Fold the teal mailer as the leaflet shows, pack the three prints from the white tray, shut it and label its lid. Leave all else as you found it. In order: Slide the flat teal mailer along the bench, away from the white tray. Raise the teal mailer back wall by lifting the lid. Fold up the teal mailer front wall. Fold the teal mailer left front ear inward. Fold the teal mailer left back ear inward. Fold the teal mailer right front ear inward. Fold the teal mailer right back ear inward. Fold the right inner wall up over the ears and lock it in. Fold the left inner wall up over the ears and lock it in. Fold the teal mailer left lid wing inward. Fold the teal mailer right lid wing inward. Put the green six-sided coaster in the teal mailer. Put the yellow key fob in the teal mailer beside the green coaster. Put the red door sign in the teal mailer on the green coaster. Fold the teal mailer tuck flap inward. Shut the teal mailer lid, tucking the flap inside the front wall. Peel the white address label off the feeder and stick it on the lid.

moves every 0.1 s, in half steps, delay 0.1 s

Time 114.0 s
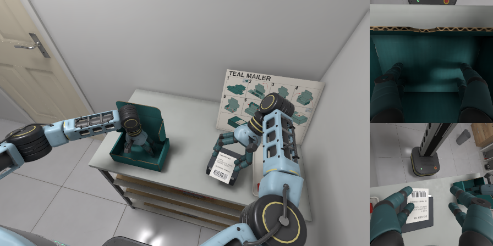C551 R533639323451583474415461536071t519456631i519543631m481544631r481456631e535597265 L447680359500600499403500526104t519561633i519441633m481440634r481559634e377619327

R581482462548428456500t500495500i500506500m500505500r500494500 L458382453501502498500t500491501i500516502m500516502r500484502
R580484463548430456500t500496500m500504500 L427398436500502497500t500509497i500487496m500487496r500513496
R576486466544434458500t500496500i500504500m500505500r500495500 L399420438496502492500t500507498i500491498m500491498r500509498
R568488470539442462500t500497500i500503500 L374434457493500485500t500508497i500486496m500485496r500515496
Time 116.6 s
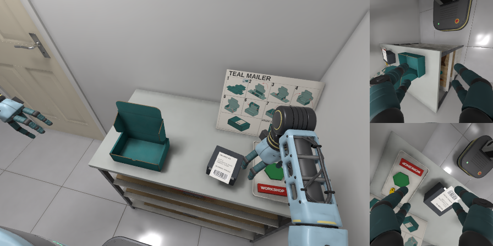C551 R557635314500600500407500464087t519448631i519551631m481551631r481449631e542593239 L365633351555582485421558521085t519550631i519450631m481450631r481550631e297596293

hold
hold
B502498500
B509490500
B520478500
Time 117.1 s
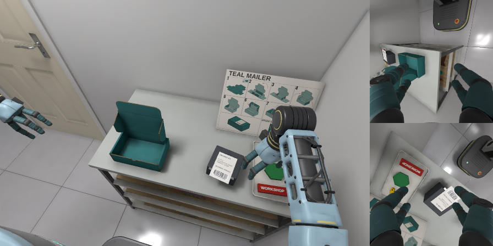C551 R557635314500600500407500464087t519448631i519551631m481551631r481449631e542593240 L365633351556582485421558521085t519551631i519449631m481450631r481550631e297595293

B530466500
B537459500
B539457499
B537459499
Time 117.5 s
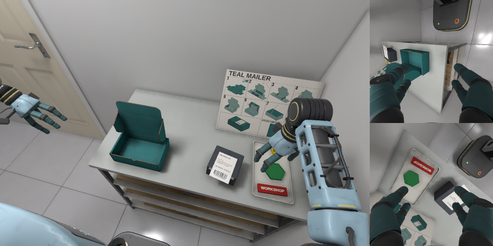C551 R571635321500600501407500464087t519448631i519551631m481551631r481449631e557593247 L379633358556582485421558521085t519551631i519449631m481450631r481550631e311596300

B531465500
B523475501
B512487500
hold
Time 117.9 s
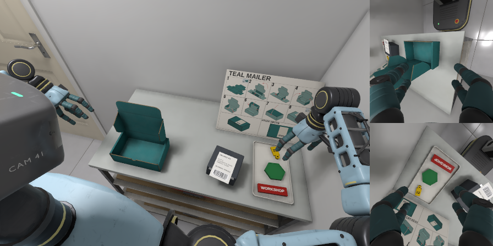C551 R590636331499600500406500465087t519448631i519551631m481551631r481449631e575593256 L398633367555582484421557521085t519551631i519449631m481450631r481550631e329595309

hold
hold
hold
hold
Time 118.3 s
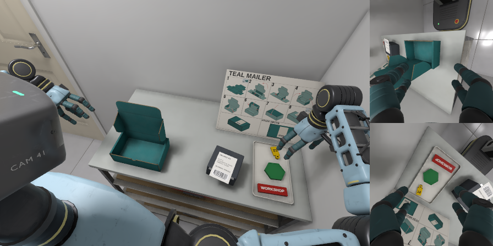C551 R590635330500600501406500465087t519448631i519551631m481551631r481449631e576593256 L398633367556582485421558521085t519551631i519449631m481450631r481550631e330595309

hold
hold
hold
hold
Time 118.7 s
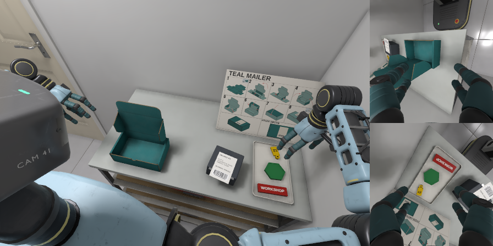C551 R591636331500600500406500465087t519448631i519551631m481551631r481449631e576593256 L399633368555582485421557521085t519551631i519449631m481450631r481550631e330595310

hold
hold
R500502497 L500502497
R500510497e499512502 L500510497e502514501
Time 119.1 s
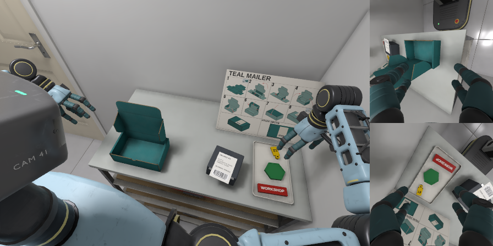C551 R591635331500600500406500465087t519448631i519551631m481551631r481449631e576593256 L398633368555582485421558521085t519551631i519449631m481450631r481550631e330595310

R500526497e500528503 L500526497e500530503
R498546499e500546503 L498546499e500546503
R498562499e499554502 L498562499e502554501
R498564499e500556500 L498564499e500556500
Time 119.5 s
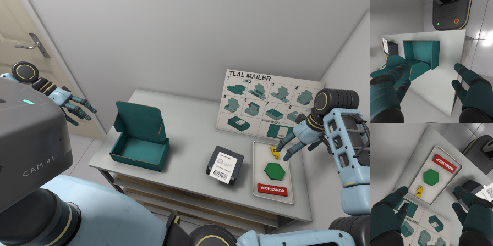C551 R591639331500600500406500465087t519448631i519551631m481551631r481449631e576596256 L398637368555582485421558521085t519551631i519449631m481450631r481550631e330599310

R500558497e500556500 L500560497e500556500
R500554497e499556502 L500554497e502556501
R500552497e500556503 L500552497e500556503
R498548499e500554503 L498548499e500556503
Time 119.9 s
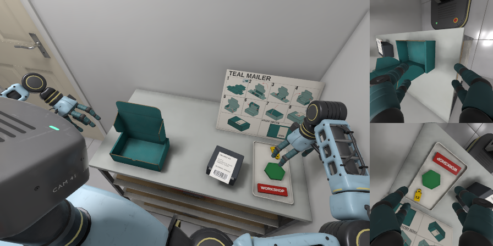C551 R591650331500600500406500465087t519448631i519551631m481551631r481449631e576606256 L398647368555582484421558521085t519551631i519449631m481450631r481550631e330608310

R498536499e499548504 L500536500e502552504
hold
L500506497
hold
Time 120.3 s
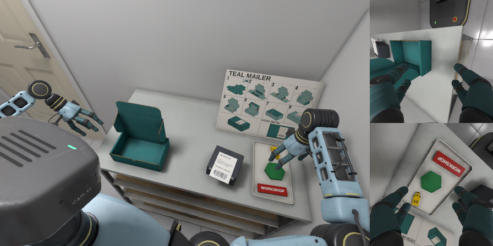C551 R591656331500600500406500465087t519448631i519551631m481551631r481449631e576614256 L398654368555582485421558521085t519551631i519449631m481450631r481550631e330616310

hold
hold
hold
R501506498500522500500
R501514498500546500500
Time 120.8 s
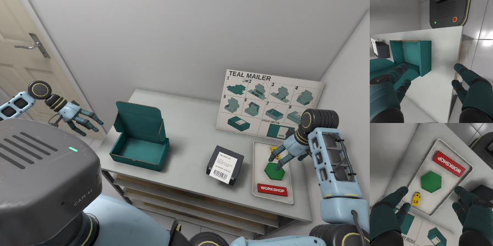C551 R591656331500600500406500465087t519448631i519551631m481551631r481449631e576614256 L398654368555582485421558521085t519551631i519449631m481450631r481550631e330616310

R500522497500570500500
R498524499500582500500
R498526499500588500500
R498526499500590500500
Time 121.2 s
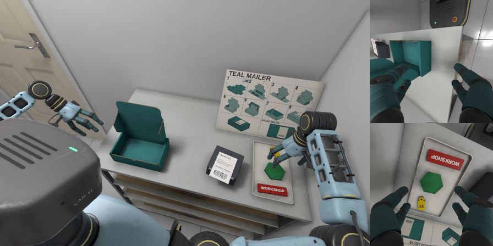C551 R591659331500600500400500496087t519448631i519551631m481551631r481449631e576615256 L398654368555582485421558521085t519551631i519449631m481450631r481550631e330616310

R498528499500590500500
R498528499500590500500
R500528500500588500500
R500528500500588500500
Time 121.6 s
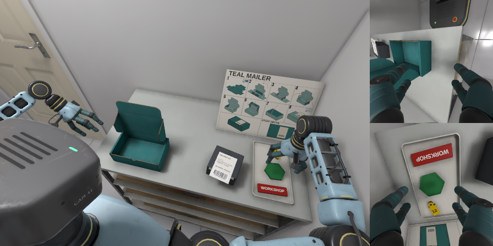C551 R591664331500600500411500545087t519448631i519551631m481551631r481449631e576616256 L398654368555582485421558521085t519551631i519449631m481450631r481550631e330616310

R498526499500590500500
R498528499500592500500
R498532499500602500500e502500504
R500536500500610500500
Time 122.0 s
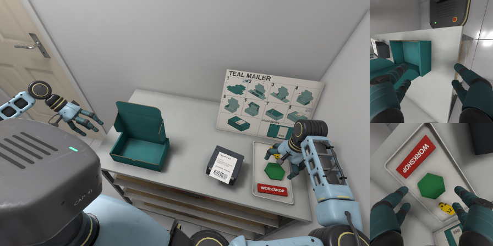C551 R591669331500600500445500583087t519448631i519551631m481551631r481449631e576617256 L398654368555582485421558521085t519551631i519449631m481450631r481550631e330616310

R500536500500606500500
R498534499500590500500
R500534497500562500500
R500532497500536500500
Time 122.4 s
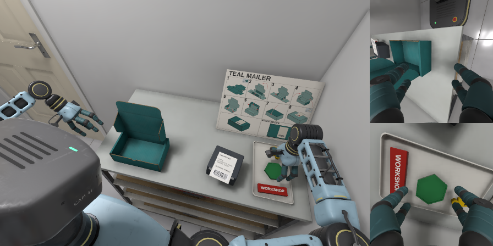C551 R591675331500600500500500600087t519448631i519551631m481551631r481449631e576617256 L398654368555582485421558521085t519551631i519449631m481450631r481550631e330616310

R500528497
R500526497
R500522497
R500520497t500503500i500497500m500497500r500503500
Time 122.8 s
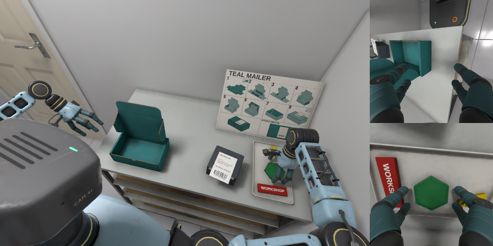C551 R591680331500600500516500599087t519448631i519551631m481551631r481449631e575619256 L398654368555582485421558521085t519551631i519449631m481450631r481550631e330616310

R500514497t500504500i500493501m500492501r500508501
Rt500503500i500497500m500498500r500503500
Rt500506500i500490500m500490500r500511500
Rt500499500i500501500m500501500r500500499
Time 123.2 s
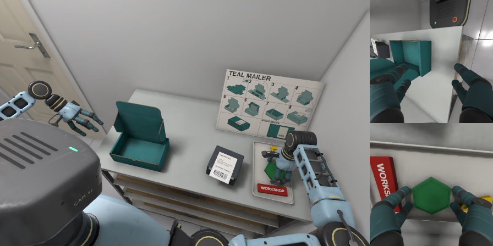C551 R591683331500600500516500599080t519452631i519547631m481547631r481453631e575619257 L398654368555582485421558521085t519551631i519449631m481450631r481550631e330616310

Rt500504500i500493500m500492500r500507500
Rt500505500i500496500m500495500r500505500
Rt500510500m500495500
Rt500504500i500501500m500501500r500501500
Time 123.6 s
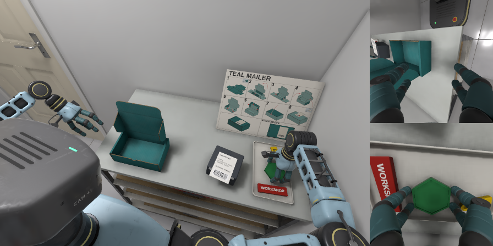C551 R591683331500600500516500599071t519456631i519543631m481544631r481457631e575619256 L398654368555582485421558521085t519551631i519449631m481450631r481550631e330616310

Ri500493500m500493500r500507500
Rt500508500i500482499m500482499r500517499
R500500500t500515498i500471496m500471496r500526496
Rt500516498i500471496m500471496r500527496
Ri500473496
hold
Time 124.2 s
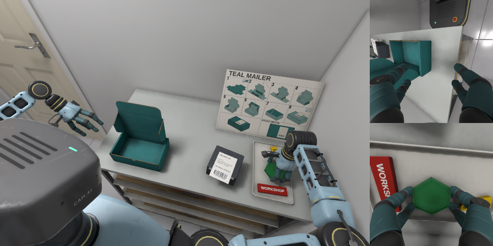C551 R591683331500600500516500599067t519459631i519542631m481542631r481459631e575619257 L398654368555582485421558521085t519551631i519449631m481450631r481550631e330616310

hold
R500494497
R500488497
R498480499
R498472499
R498444499
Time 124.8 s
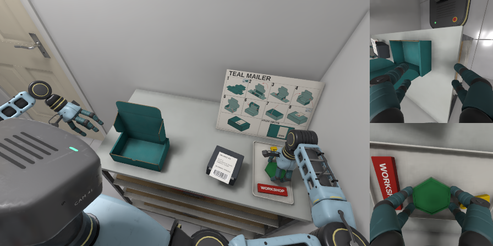C551 R591681331500600500516500599067t519459631i519542631m481542631r481459631e575619256 L398654368555582485421558521085t519551631i519449631m481450631r481550631e330616310

R498414499
R491390499500496500500
R477384498500490500500
R445406498500478500500
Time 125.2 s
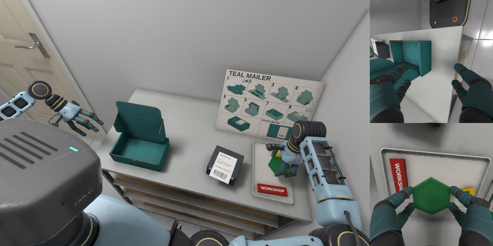C551 R590667331500600500515500599067t519459631i519542631m481542631r481459631e576617256 L398654368555582485421558521085t519551631i519449631m481450631r481550631e330616310

R414434498500464500500
R384466498500450500500
R364484499500442500500
R352496498499438502500e498494516 Le502504501
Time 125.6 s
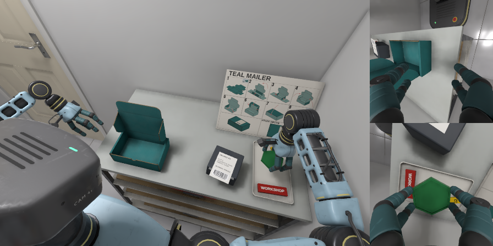C551 R576657331501600501495500600067t519459631i519542631m481542631r481459631e576615255 L398654368555582485421558521085t519551631i519449631m481450631r481550631e330616310

R347500497499436502500
R347502497499436502500
R346500496499436502500
R346500496498436503500
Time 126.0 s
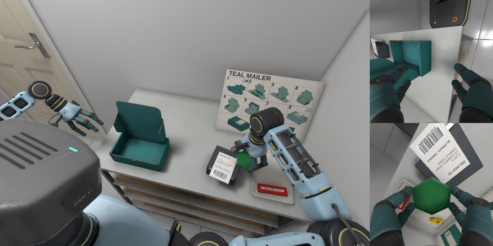C551 R552656331501600500460500592067t519459631i519542631m481542631r481459631e575614258 L398654368555582485421558521085t519551631i519449631m481450631r481550631e330617310

R346498496498436503500
R346498496499434504500
R347498497500434503500e472496595
R347498497500434503500e462496603
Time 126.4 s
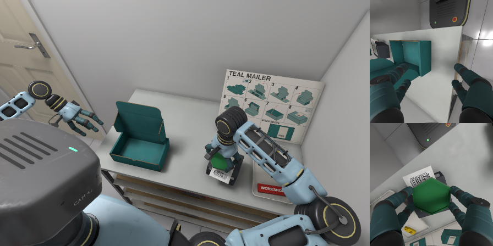C551 R527656331501600500430501572067t519459631i519542631m481542631r481459631e573615270 L398654368555582485421558521085t519551631i519449631m481450631r481550631e330617310

R346498496499436502500e451494610
R346498499499438502500e435494613
R347498502500442503500
R348502510500454503500
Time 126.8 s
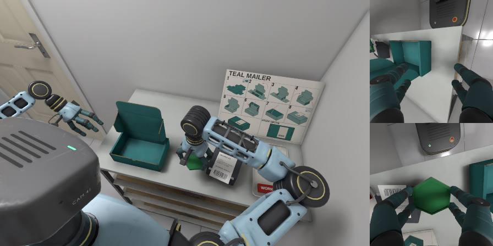C551 R502656331501600500410501543067t519459631i519542631m481542631r481459631e566614287 L398654368555582485421557521085t519551631i519449631m481450631r481550631e330616310

R350504518500468503500
R353508528
R352510535500492503500
R357512543e372494576
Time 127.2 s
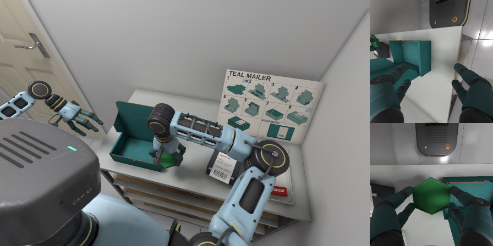C551 R478656335501600500403501526067t519459631i519542631m481542631r481459631e550613305 L398654368555582485421558521085t519551631i519449631m481450631r481550631e330616310

R359516550
R370524562
R384530574
R403534578
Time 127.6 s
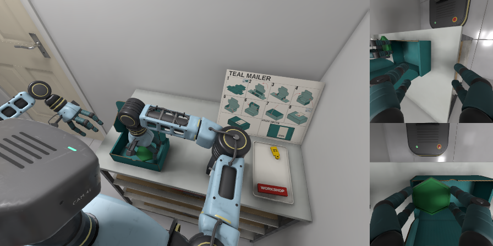C551 R456659344501600499403501525067t519459631i519542631m481542631r481459631e529613317 L398654368555582485421558521085t519551631i519449631m481450631r481550631e330617310

R425532572
R452522547
R475512524
hold
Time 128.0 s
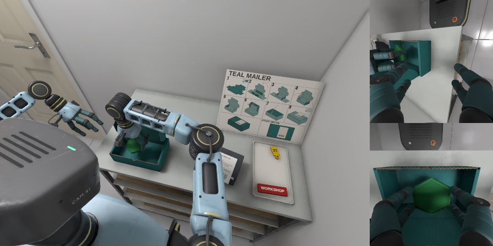C551 R444664355501600499403501525067t519459631i519542631m481542631r481459631e512614320 L398654368555582485421558521085t519551631i519449631m481450631r481550631e330617310

hold
hold
hold
hold
hold
